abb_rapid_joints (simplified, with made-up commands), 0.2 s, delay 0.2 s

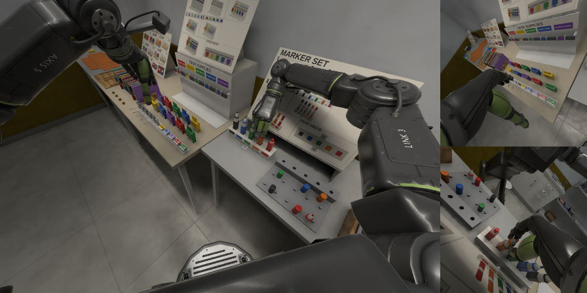R joints 98 40 -108 58 135 -101 -119, 494 -285 113, 0 2 -100, -72 69 1, 13, tips 14 33 124, 24 61 125, 6 60 125, -11 43 56, -22 42 50. L joints 100 28 -70 91 -114 97 -123, 555 99 300, 0 0 -100, -100 0 0, 96, tips 15 12 123, 21 -106 124, 4 -106 125, -13 -107 122, -28 -104 102. Torso joints 378. Base. Camera 100 -17 524, 64 -14 -76, -21 -98 0
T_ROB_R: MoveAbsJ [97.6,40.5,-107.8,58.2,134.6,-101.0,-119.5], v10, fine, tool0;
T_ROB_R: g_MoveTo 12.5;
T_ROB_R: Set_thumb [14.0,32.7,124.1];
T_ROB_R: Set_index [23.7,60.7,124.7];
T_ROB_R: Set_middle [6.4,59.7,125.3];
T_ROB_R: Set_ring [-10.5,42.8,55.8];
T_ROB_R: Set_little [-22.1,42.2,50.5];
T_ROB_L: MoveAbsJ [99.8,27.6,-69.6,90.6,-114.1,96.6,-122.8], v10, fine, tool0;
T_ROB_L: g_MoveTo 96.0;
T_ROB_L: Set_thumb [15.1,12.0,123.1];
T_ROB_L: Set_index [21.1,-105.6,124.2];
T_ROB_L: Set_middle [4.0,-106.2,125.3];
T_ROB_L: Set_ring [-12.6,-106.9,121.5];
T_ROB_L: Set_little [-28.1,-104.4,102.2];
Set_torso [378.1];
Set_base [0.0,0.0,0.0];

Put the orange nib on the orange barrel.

T_ROB_R: MoveAbsJ [102.2,56.5,-111.0,78.5,136.7,-71.5,-81.8], v500, fine, tool0;
T_ROB_R: g_MoveTo 0.6;
T_ROB_R: Set_thumb [15.3,46.7,120.0];
T_ROB_R: Set_index [22.4,54.0,122.8];
T_ROB_R: Set_middle [5.8,53.0,122.4];
T_ROB_R: Set_ring [-10.3,42.7,56.0];
T_ROB_R: Set_little [-21.6,42.2,50.3];
T_ROB_L: MoveAbsJ [99.8,27.6,-69.6,90.5,-114.1,96.6,-122.9], v10, fine, tool0;
